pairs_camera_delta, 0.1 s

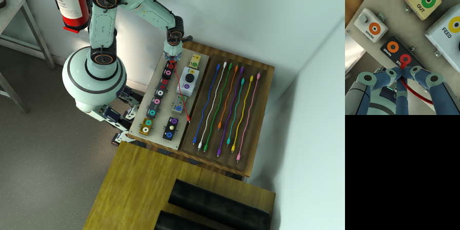R -3 -290 1572, -6 34 94, -6 94 -34, 1, tips 0 -9 146, 7 3 146, -8 3 146. Base. Camera 2196, 8 -42 -90

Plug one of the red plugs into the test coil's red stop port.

position x=+1 y=+6 z=+4 rotation rx=+0.0 ry=-0.1 rz=+0.0 grip=-1 thumb thumb_x=+0 thumb_y=+7 thumb_z=-4 index index_x=-11 index_y=-5 index_z=-6 middle middle_x=+11 middle_y=-5 middle_z=-6 | base forward=+0 left=+0 turn_left=+0.0
